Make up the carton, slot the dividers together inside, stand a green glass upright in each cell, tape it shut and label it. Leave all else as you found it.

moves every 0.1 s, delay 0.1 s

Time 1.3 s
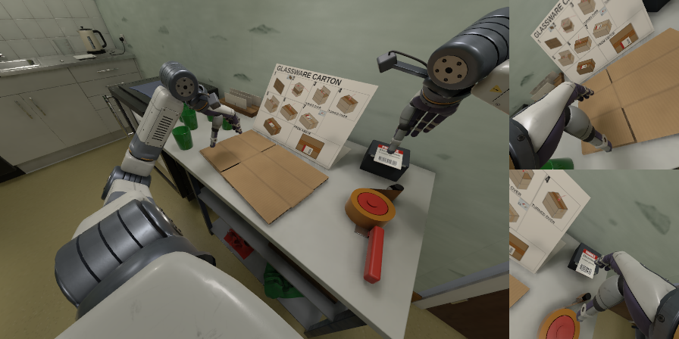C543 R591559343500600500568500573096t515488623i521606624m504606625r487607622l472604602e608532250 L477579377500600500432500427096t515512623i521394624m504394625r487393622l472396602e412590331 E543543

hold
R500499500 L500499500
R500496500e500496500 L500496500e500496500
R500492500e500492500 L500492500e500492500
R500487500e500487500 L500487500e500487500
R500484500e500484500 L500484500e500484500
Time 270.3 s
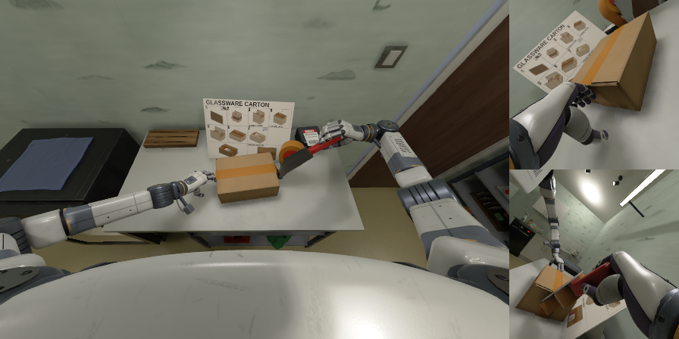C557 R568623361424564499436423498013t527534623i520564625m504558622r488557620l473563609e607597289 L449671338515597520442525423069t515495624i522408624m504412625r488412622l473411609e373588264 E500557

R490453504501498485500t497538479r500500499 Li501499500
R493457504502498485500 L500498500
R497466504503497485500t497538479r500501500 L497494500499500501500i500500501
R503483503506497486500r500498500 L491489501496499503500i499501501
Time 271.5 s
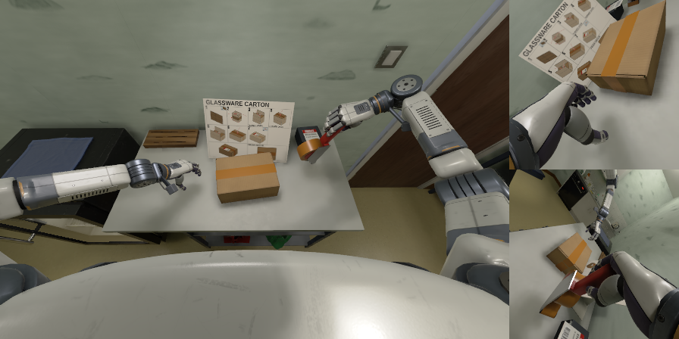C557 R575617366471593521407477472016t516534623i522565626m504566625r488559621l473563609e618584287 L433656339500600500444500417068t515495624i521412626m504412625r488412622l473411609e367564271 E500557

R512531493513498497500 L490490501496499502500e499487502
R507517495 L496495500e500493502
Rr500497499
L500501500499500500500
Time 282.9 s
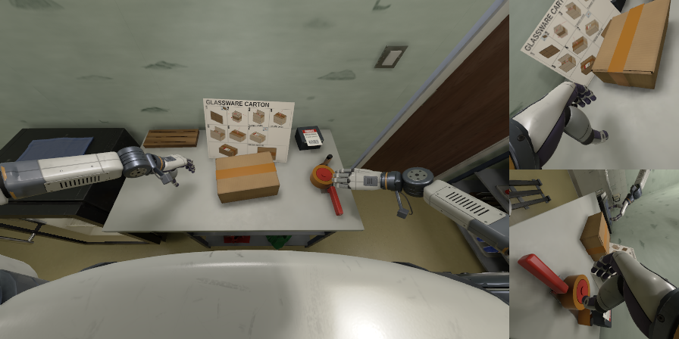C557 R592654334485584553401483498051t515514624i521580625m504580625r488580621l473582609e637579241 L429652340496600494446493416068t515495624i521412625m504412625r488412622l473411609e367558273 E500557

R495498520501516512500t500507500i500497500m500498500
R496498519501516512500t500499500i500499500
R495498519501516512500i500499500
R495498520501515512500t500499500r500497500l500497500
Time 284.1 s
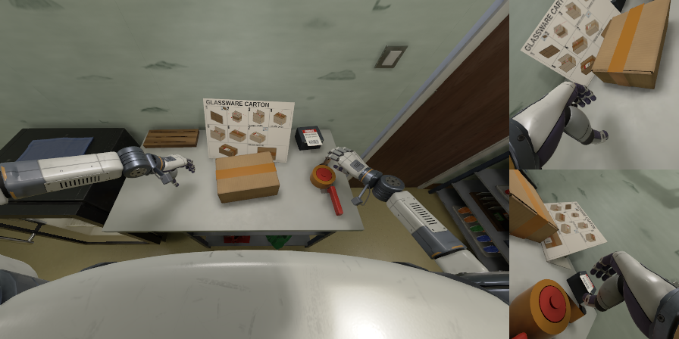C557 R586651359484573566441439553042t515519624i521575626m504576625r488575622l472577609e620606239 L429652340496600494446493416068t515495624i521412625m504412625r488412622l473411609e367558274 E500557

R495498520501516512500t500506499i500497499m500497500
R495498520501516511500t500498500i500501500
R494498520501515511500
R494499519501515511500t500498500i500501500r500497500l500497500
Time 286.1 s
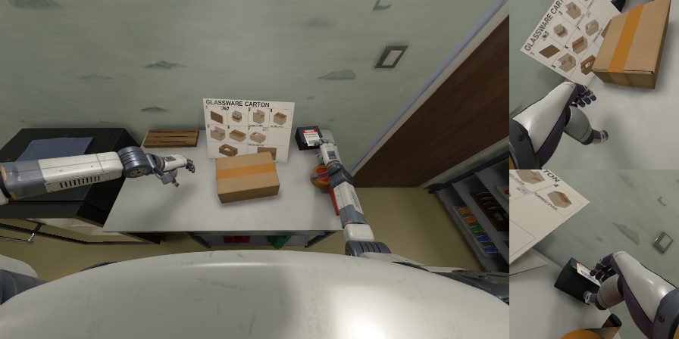C557 R580667389491567574492426567033t515523624i521571625m504571625r488571621l472573609e577629261 L429652340496600494446493416068t515495624i521412625m504412625r488412622l473411609e367558273 E500557

hold
hold
R498500509r500497500l500497500
R497500517t500504500i500498500m500499500r500495500l500495500
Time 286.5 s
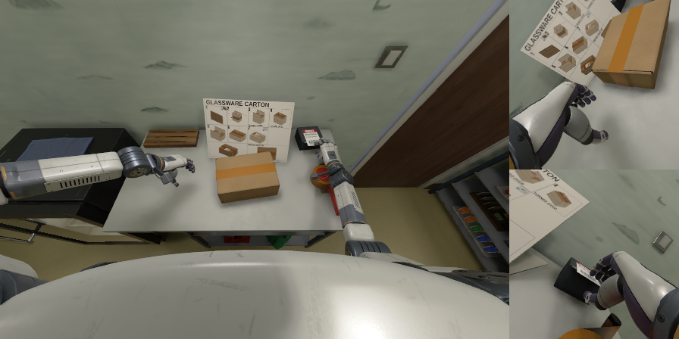C557 R581667390492567574492426567033t515523624i521571625m504571625r488571621l472573609e577629262 L429652340496600494446493416068t515495624i521412625m504412625r488412622l473411609e367558273 E500557

R496499522i500496500m500496500
R496500520t500504500i500495500m500496500
R497500513t500501500i500499500m500500501
R499500504t500505499i500498499m500499500
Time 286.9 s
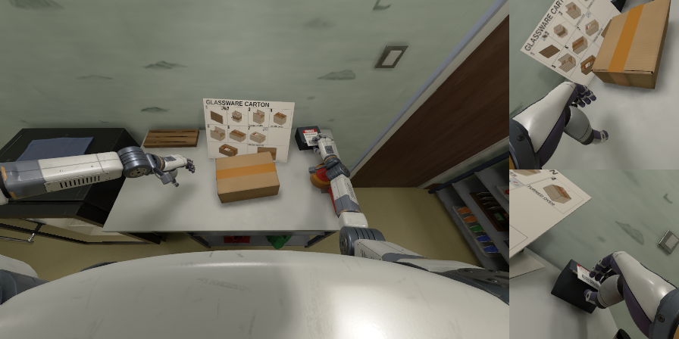C557 R579667398491567574492426566025t515527624i521567625m504567625r488567621l472569609e574627270 L429652340496600494446493416068t515495624i521412625m504412625r488412622l473411609e367558273 E500557

Rt500501500i500499500
Rt500505499i500497499m500498499r500495500l500495500
Rt500502501i500497501m500495500
Ri500497500r500495500l500494500
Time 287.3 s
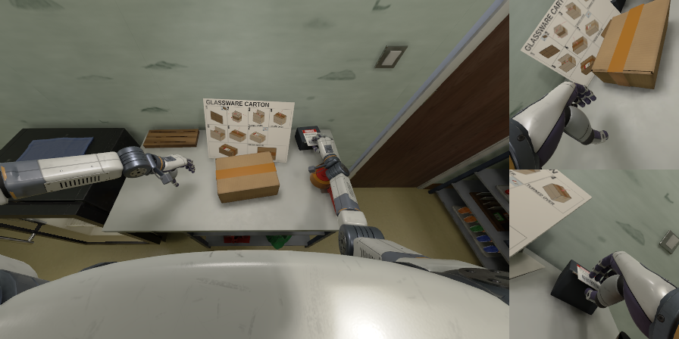C557 R579667398491567574492426566021t515530624i521565625m504567625r488564622l472566609e574626272 L429652340496600494446493416068t515495624i521412625m504412625r488412622l473411609e367558274 E500557

Rt500502501i500497501m500496501r500495500l500494500
Rt500504500i500495500m500495500r500495500l500494500
Rt500505500i500495500m500495500r500495500l501494500
Rt500505500i500494500m500494500r500495500l501494500
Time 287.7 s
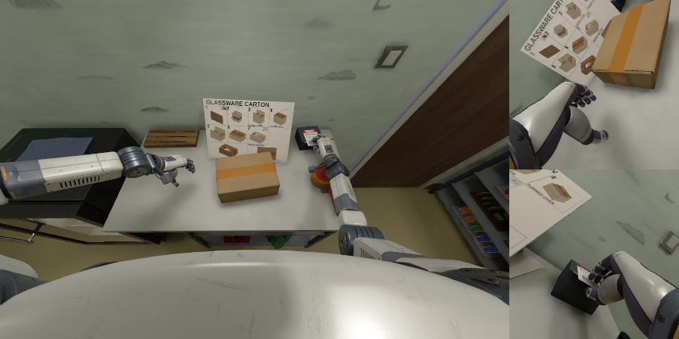C557 R579667398491567574492426567012t515533625i521560626m504561626r488558622l472559609e574626271 L429652340496600494446493416068t515495624i521412625m504412625r488412622l473411609e367558273 E500557

Rt500505500i500495500m500495500r500495500l500495500
Rt500505500i500494500m500499500r500495500
R500501501i500499499
Rt500506498i500497499m500497499r500499499l500499500
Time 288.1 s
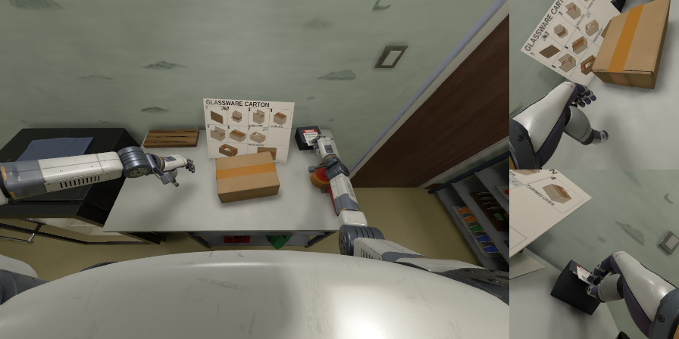C557 R579667398491567574492426566007t515535625i521556626m504558626r488553622l472553609e574627271 L429652340496600494446493416068t515495624i521412625m504412625r488412622l473411609e367558274 E500557

Rt501510497i500495498m500496499r500498499
R500500501
R501496499t501507497
R501491496t501507497i499495498m500496498r501497499
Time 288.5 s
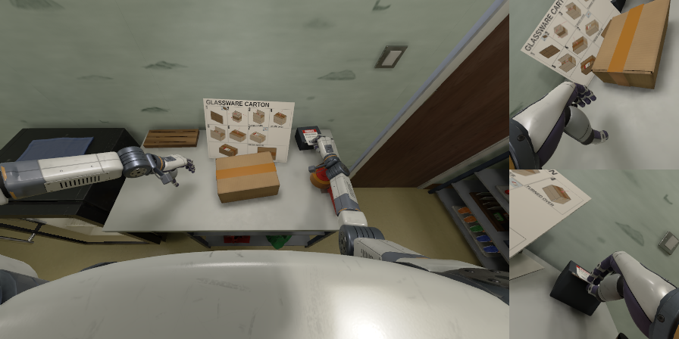C557 R579666398492567574492425566002t515539624i522555626m504556626r487553622l472552609e574627271 L429652340496600494446493416068t515495624i521412625m504412625r488412622l473411609e367558274 E500557

R502485493t501506498i499493498m500495498l500498500
R502481488m500496498
R502476486m500498499r500498499
R502474484r499500500
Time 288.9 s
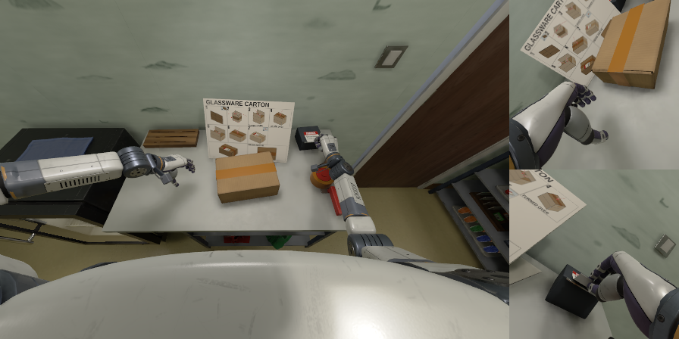C557 R580661395492567574492426567000t515541623i521553625m504553625r488551621l472551610e579627266 L429652340496600494446493416068t515495624i521412625m504412625r488412622l473411609e367558273 E500557

R502470483
R502469481
R503464476
R503461472e549475477
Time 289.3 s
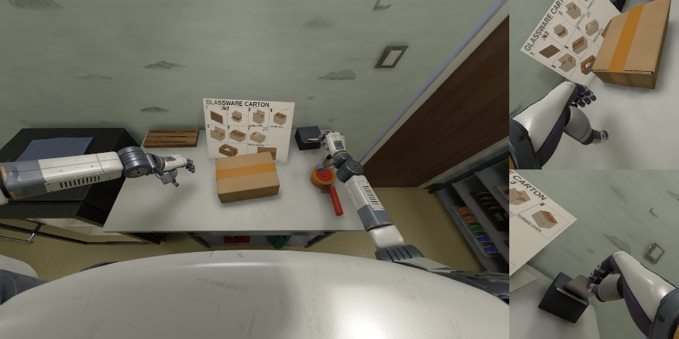C557 R580649388492567574492426567000t515541623i521553625m504553625r487550621l472550609e595624256 L429652340496600494446493416068t515495624i521412625m504412625r488412622l473411609e367558273 E500557

R499463470500497500500 L501499499500501500500
R492468472500494500500 L503499499500503500500
R483479477500489500500 L507497499499506500500
R475490482500484500500 L510496498499508500500
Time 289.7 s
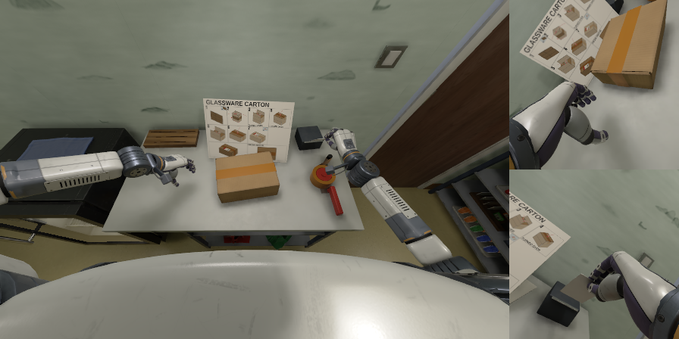C557 R579633376488567573489426566000t515541623i521553625m504553625r487551621l472550609e613613248 L430651340495600494444493418068t515495624i521412625m504412625r488412622l473411609e367558274 E500557

R470496485500480500500 L512496498499510500500
R468498486500480500500 L512496498498510500500t500499500i500502500r500502500l499500500
R467499487500480501500e502497505 L512496497498510500500t500494500i500504500m500502500
R466500486500479501500 L512495497498511500500t500499500i500501500m500500501
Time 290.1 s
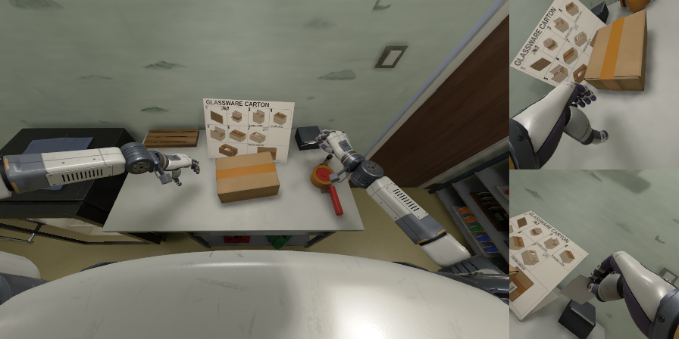C557 R566631369469567568472426561000t515541623i521553625m504553625r487551621l472550609e619608247 L434649338494600493433491426067t515494624i521413625m504412625r488413622l473412610e368557276 E500557

R467500487500479500500 L512495497499511500500t500495500i500503500m500502500
R467499487500479500500 L512495498499510500500t500501500i500499500l500497499
R466500487500480500500 L512496497498510500500m500502500
R466499487500480500500e498498517 L512496497498511500500t500499500i500501500m500500501r500502500l500501499
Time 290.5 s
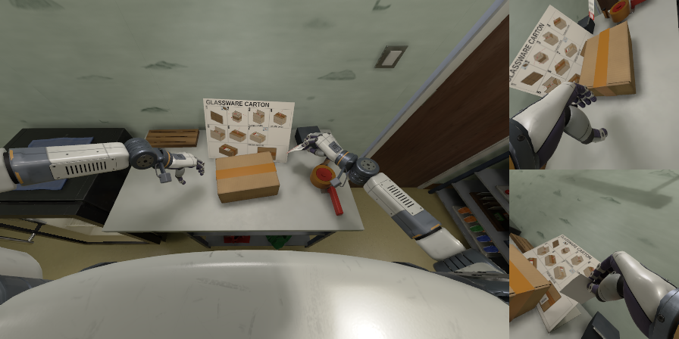C557 R551631363451567556456426550000t515541623i521553625m504553625r487551621l472550609e618608251 L439647337493599492423490437062t515491624i521415625m504413625r488414622l473412610e370555280 E500557

R466499487500479500500e497498520 L512495497498511500500t500494500i500504500m500501500
R466499487500479500500t499505499e494499521 L512495498499510500500t500499500i500501500
R466500487500480500500e491501522 L512495498499510500500i500501500m500503500l499498499
R465499487500480500500 L512495497498510500500t500502500i500499500m500502500
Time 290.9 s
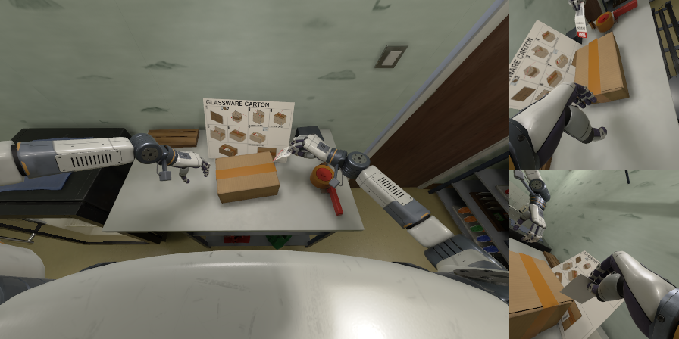C557 R537631357437567540443426535000t515541624i521553625m504553625r487551621l472550609e617607258 L444646336492599491414488450058t515489624i521417625m504415625r488415622l474417611e372555283 E500557

R466499487499480500500 L512496497498511500500
R465499487499479500500 L513495497498511500500t500497500i500503500m500504500r500504500l499497498
R466499488500480500500t500505498i500494498m501497499 L513496497499510500500t500495500m500501500l499500498
R465499488500480500500 L513495497499510500500t500497500m500503500l499497498
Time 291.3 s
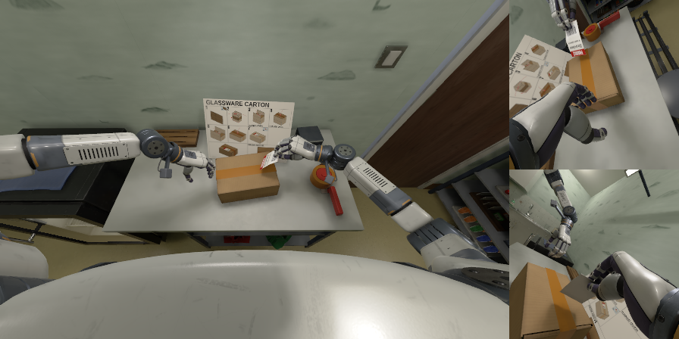C557 R522631351429567520435426518000t515541624i521553625m504554625r487551621l472550609e611608268 L449644335490599490408487464056t515489624i521418625m504418625r488417622l473417611e374555287 E500557

R465499487500480500500e479500530 L512495497498510500500t500496500i500502500m500501500l499500498e507498511
R464499487500479500500 L512495497498511500500t500501500i500501500l500500499e508498511
R464499488500479500500 L512496497498511500500t500501500e508498511
R466500489500481500500 L511496498499510500500
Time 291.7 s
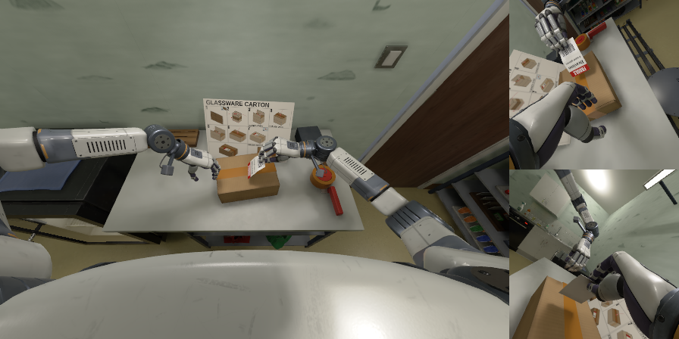C557 R508631345426567499433426499000t515541624i521552625m505553625r487551621l472550609e603609279 L454642333488599489403486478051t515486624i521420625m504419625r488419622l472417609e377554291 E500557

R478500493500488500500 L507497499499506500500
hold
hold
hold
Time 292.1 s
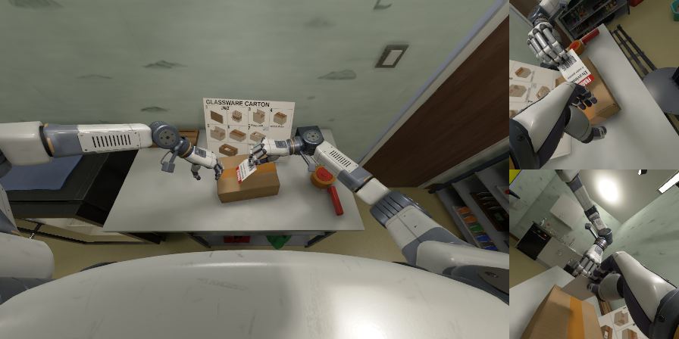C557 R500630342427567488434426489000t515541624i521552625m505553625r487551621l472550609e595609287 L457640333488599489402486486052t515487624i521420625m504419625r488419622l473417609e380554294 E500557

hold
R494512499 L508505501
R489524498500499500500 L515508501
R495529498499499501500 L515507501
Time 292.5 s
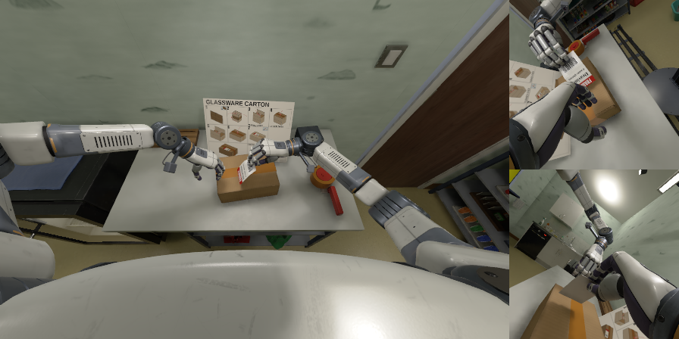C557 R499633342427567489434426489000t515541624i521552625m505553625r487551621l472550609e594609287 L459641333488599489402486485052t515487624i521420625m504419625r488419622l473417609e380554295 E500557

R507525501499500502500 L509504501
R514521502500500503500e496503497 L507504501
R514518502500500504500e495502498 L509505501
R511516502499500504500e493503499 L515508503
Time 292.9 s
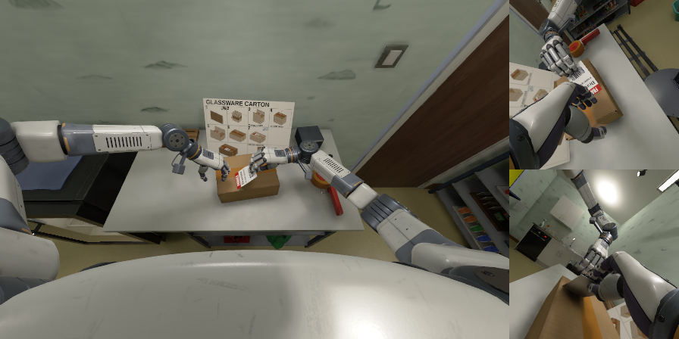C557 R501643342424564487437423489000t515541624i521552625m505553625r487551621l472550609e590613286 L463644333488599489402486485052t515487624i521420625m504419625r488419622l473417609e383556298 E500557

R508515502499500505500e492504500 L521511504
R507515502499500505500 L523513504
R507516502499500506500t501506498i499495498 L523514504
R506516501499500506500 L520516503
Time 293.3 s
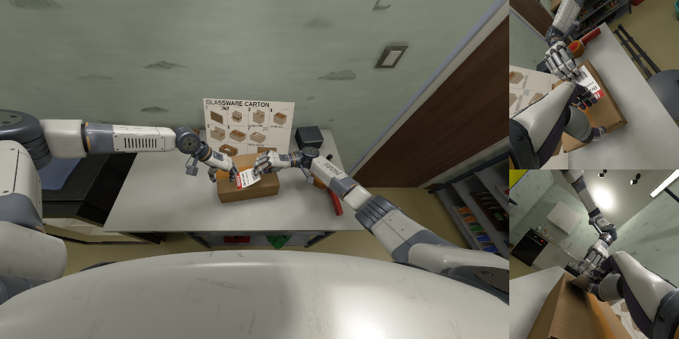C557 R505649343420559487442419490000t515541624i521552625m505553625r487551621l472550609e587614285 L471648335488599489402486485052t515487624i521420625m504419625r488419622l473417609e389558303 E500557

R504514500499500506500 L516517503
R502508500 L510518502
L505517501
L501511500
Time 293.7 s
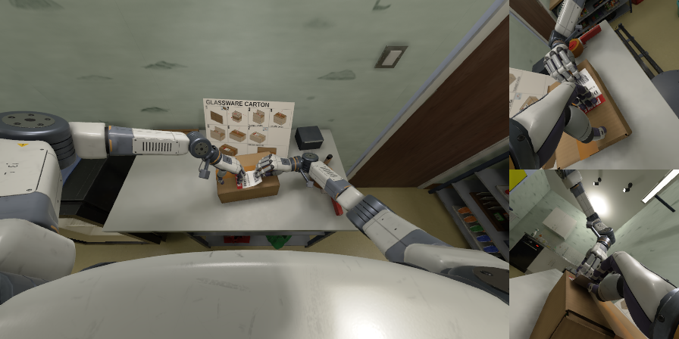C557 R506653343416553486448415491000t515541624i521552625m505553625r487551621l472550609e581616286 L477655336488599489402486485052t515487624i521420625m504419625r488419622l473417609e396562308 E500557

hold
L498505499
hold
R500501501 Lm500497502
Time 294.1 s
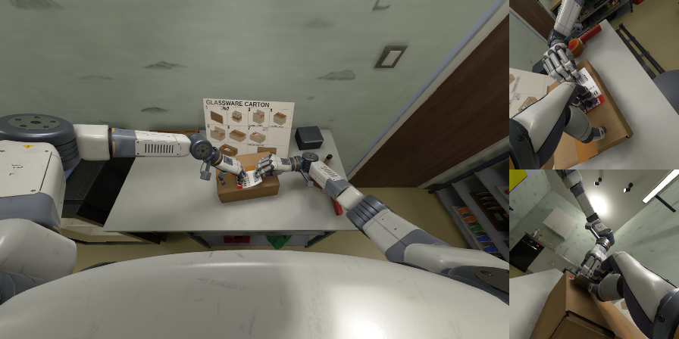C557 R506653343416553486448415491000t515541624i521552625m505553625r487551621l472550609e581616287 L477656336489599490402487485050t515487624i521421625m504422624r488419622l473417609e396564308 E500557

Li500499501m500496502
L498504499499499501500
L498503499
L502496500i500498500m499495502e504494504
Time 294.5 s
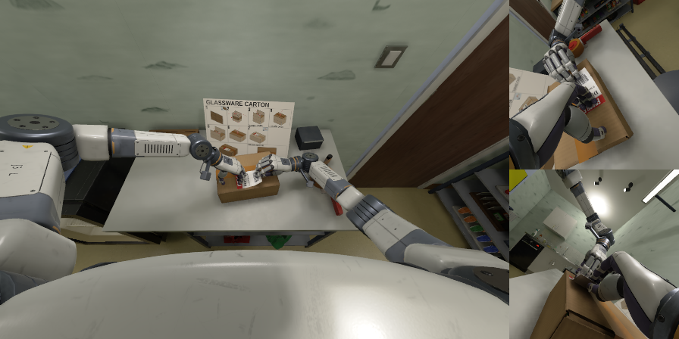C557 R506654343416553486448415491000t515541624i521552625m505553625r487551621l472550609e581616287 L477656336489599490402487484051t515487624i521421626m504421625r488419622l473417609e396564308 E500557

R499501501 L508489501e506490506
R498501500 L519490503e513493510
R497501499 L524497504i500501500m500501500e518498512
L518508503i500501500m501502499
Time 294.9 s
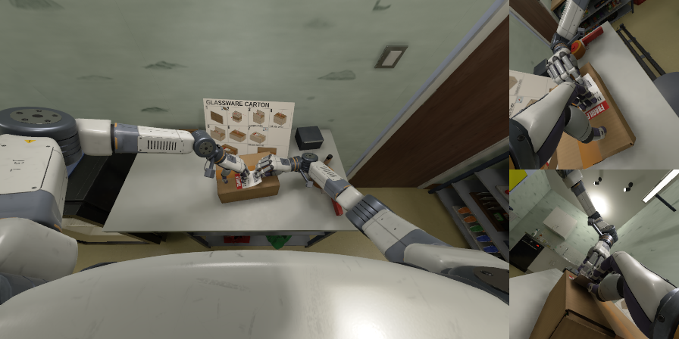C557 R506654343416553486448415491000t515541624i521552625m505553625r487551621l472550609e581616287 L482653337488599489402486485054t515487624i521419626m503417626r488419622l473417609e398562310 E500557

R499500500 L508513502m501503499
L501511501
L499507499
Rm499501500 Lm499498501
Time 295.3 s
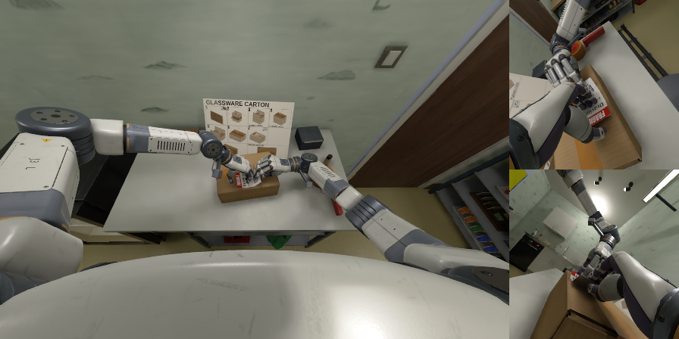C557 R505654343417553486447415491000t515539624i521551625m505551624r487551621l472550609e580616287 L486656338489599489402487484051t515487624i521420626m505422625r488419622l473417609e403564312 E500557

Rt501507498i500498499 Lm499497501
Rt500502499i500499500m500501500
Rt500499500i500501500r500501500l500501500 Li500499500m499496501
Rt500497500i500504500m500503500r500503500l500504500 Lm499495501
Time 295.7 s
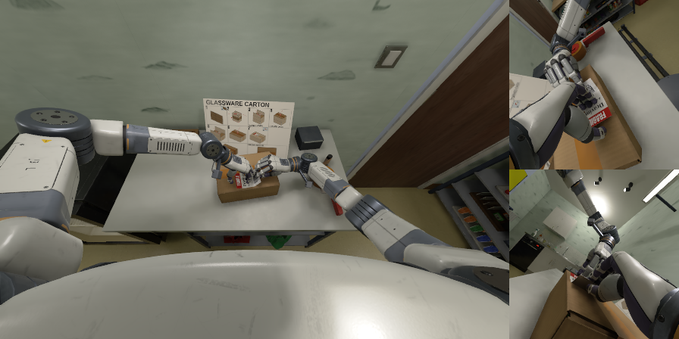C557 R505654343416553486448415491000t515538624i521551625m504551624r487552622l472550609e580616287 L486656338489599490402488484050t515487624i521420626m504422625r488419622l473417609e403564312 E500557

Rt500496500i500506500m500506501r500506500l499505500
Rt500491500i500512501m500512501r500513500l500515500 Li501499500
Rt499490499i500510501m500515502r500509500l500512500 Lm500494502
Rt499492499m500517502r500507500
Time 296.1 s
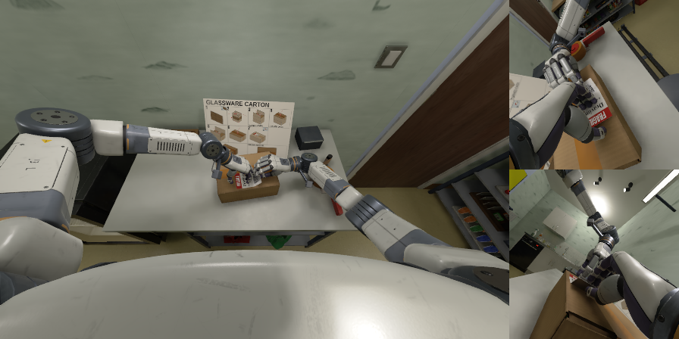C557 R505654343416553486448415491008t516532625i521557625m504554623r487558621l471557610e581616287 L486656338489599490402488484051t515487624i521420625m504422624r488419622l473417609e403564312 E500557

R499501500t499495499i500504500m500516503l501504500
Ri500504500m500516503 Lm499494502
R500501500i500504500m500515504 L500505500m499494502
R504501501i500504501m500514505
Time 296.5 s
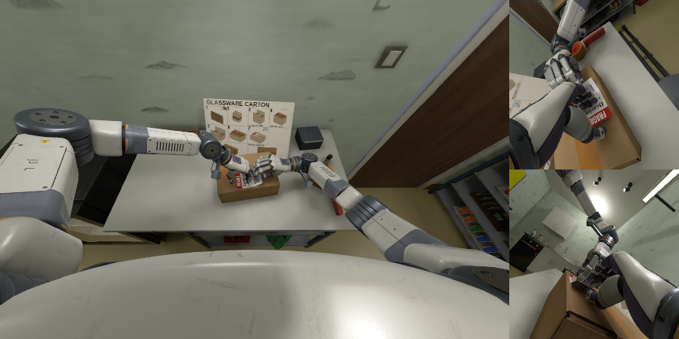C557 R505654343416553486448415492020t516528623i521563625m504562622r487565621l473567610e581616287 L486656338490599490402489484052t515487624i522419625m504421625r488419622l473417609e402564312 E500557

R509500502t498496501i500504501 Lm499493501
R513500503m501513505
R516500503i500501500
R519498504i500498500
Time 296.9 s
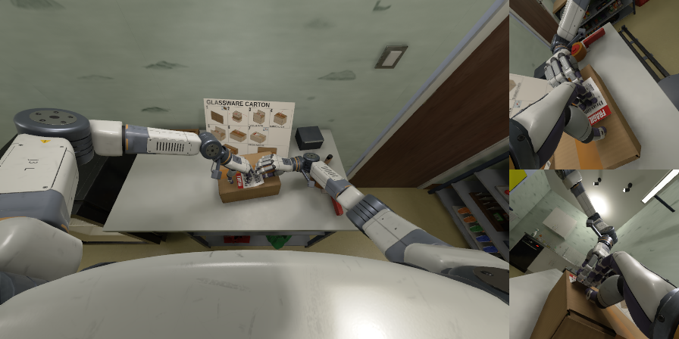C557 R508654344416553486448415491024t515528624i521567626m504568625r487565621l473567610e582616287 L486656338490599490402489485054t515487624i522419625m504416625r488419622l473417609e403564312 E500557

R523495505t499491501i500502500m500512502r501505500l500504500 Lm499499501
R529488506t500491500
R534480507t501489500i500506500m499501499r500508500l500508500 L497506500m499506501
R538473508t501495499i500506500m499496498r500506500l500507500e529487498 L500502500m499508501
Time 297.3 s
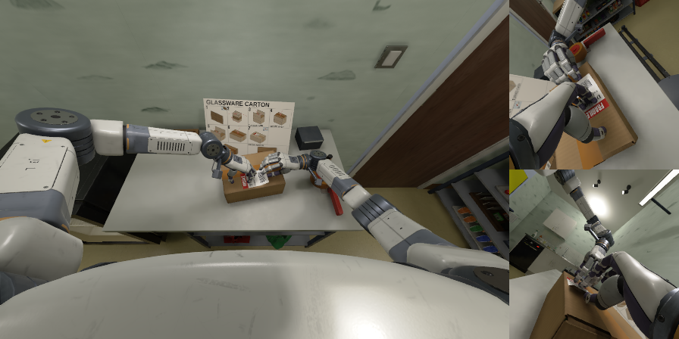C557 R516650345416553486448415491040t514520625i521569626m505580628r488569621l473570610e585615287 L487656338490599490402489485057t515487624i522419625m504410625r488419622l473417609e403564312 E500557

R536470507t501497500i500508500m500498498r500507500l500508500e528486498 L504498500m500509501
R535467507t501497500i500509500m500503499r500508500l500508500e527485498 L507492502m500508500
R532467506e524486497 L510487503
R522477504 L508489501m501501499
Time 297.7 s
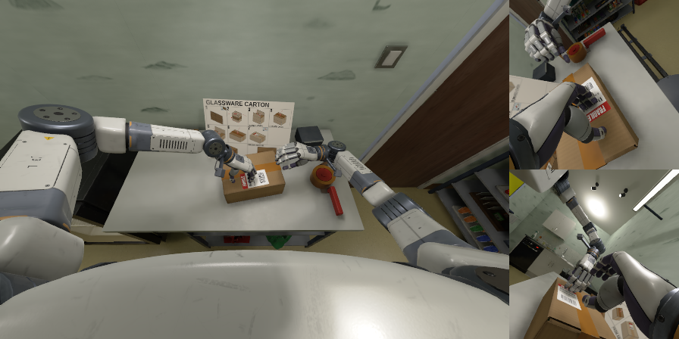C557 R531638347417553486447415491049t515514624i521578626m504579626r488578622l472581610e596609285 L488654338488599489402487485052t515487624i522419625m503420626r488419622l473417609e405563313 E500557

hold
L501499500m501499500
Lm500499500
hold
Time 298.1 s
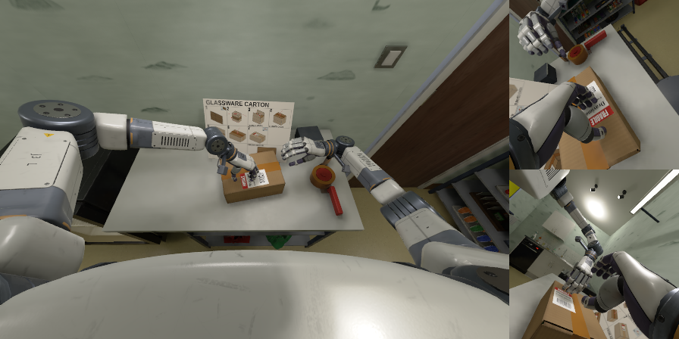C557 R535634348416553486448415491052t515513624i521580626m504581626r487580621l472582610e600607285 L490652338488599489402486484052t515487624i522419625m504420625r488419622l473417609e406562314 E500557

hold
R501500499
hold
R500500499
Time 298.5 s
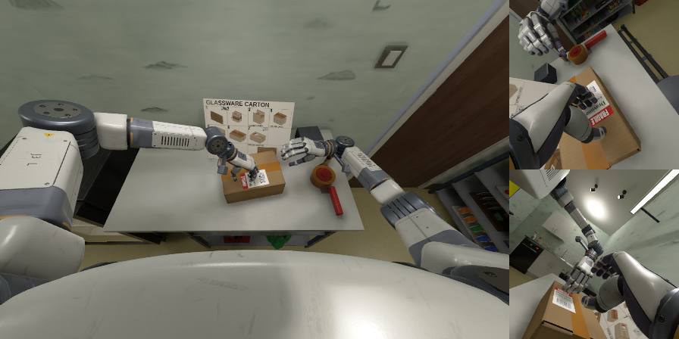C557 R535634348416553486448415491052t515513624i521580626m504581626r487580621l472582610e600607285 L490652338488599489402486485052t515487624i522419625m504420625r488419622l473417609e406562314 E500557

hold
hold
hold
hold
L514501502500499500500
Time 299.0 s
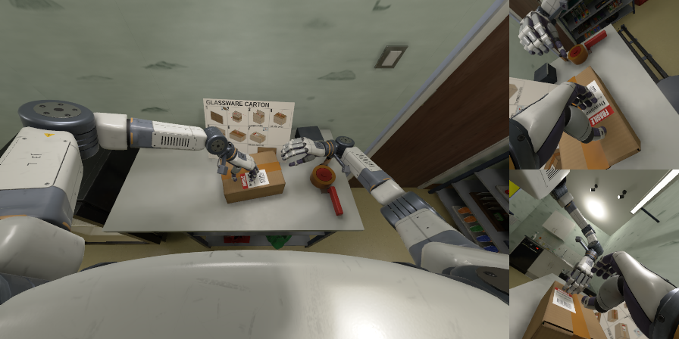C557 R535634348416553486448415491052t515513624i521580626m504581626r487580621l472582610e600607285 L490652338488599489402486485052t515487624i522419625m504420625r488419622l473417609e406562314 E500557

L527502505
L532504506500498500500
L526507505500498500500
L515512502e516506505
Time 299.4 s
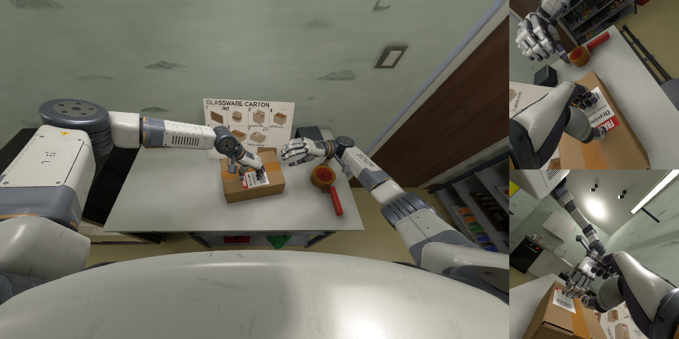C557 R535634348416553486448415491052t515513624i521580626m504581626r487580621l472582610e600607285 L498653339488599489402486483052t515487624i522419625m504420625r488419622l473417609e413563317 E500557

L505515501
L500511500
hold
Li499500500
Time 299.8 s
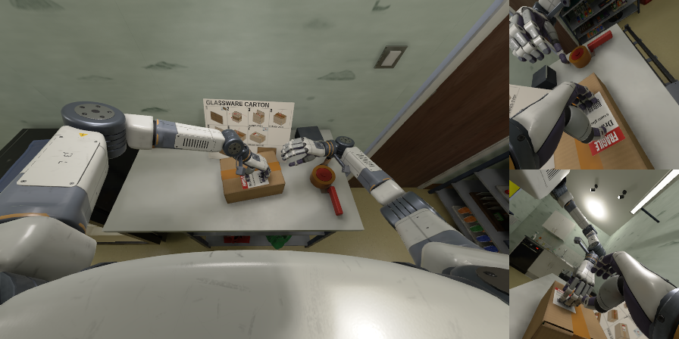C557 R534634348416553486448415491052t515513624i521580626m504581626r487580621l472582610e600607285 L503656340489599489403487482051t515487624i522420625m504421624r488419622l473417609e417566319 E500557

Lm499498501
Lm499497502
hold
Lm500496502
Lm500495502
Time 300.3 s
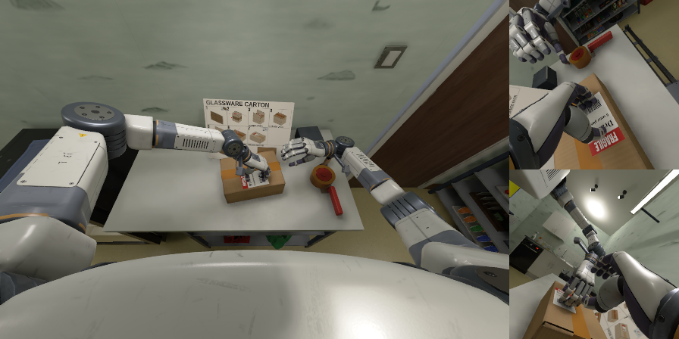C557 R534634348416553486448415491052t515513624i521580626m504581626r487580621l472582610e600607285 L503656341490599489402488482051t515487624i521420625m504422624r488419622l473417609e417566319 E500557

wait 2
L492490499m499494502
R501500501t500497500i500503500m500503500r500504500l500504500 L484476497t500503500i500496500m499490502r500497500l500497500
R503497501 L474470496m500495500
R505494501t500495500i500505500m500504500r500505500l500504500 L465474492t500506500i500494500m500497499r500494500l500495500e466479487
